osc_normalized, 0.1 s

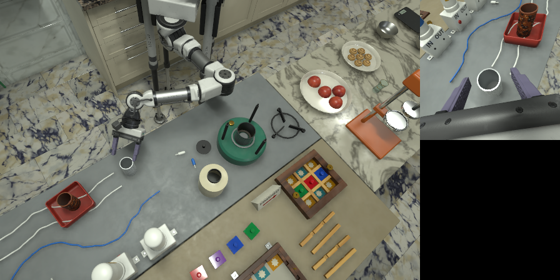R 821 -69 135, 76 -8 -64, -11 -99 0, 75. Base. Camera 1159 233 1104, -44 2 -90, -15 98 10

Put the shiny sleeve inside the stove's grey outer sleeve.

[-0.011, 0.010, 0.000, 0.000, 0.000, 0.000, -0.37, 0.000, 0.000, 0.000]
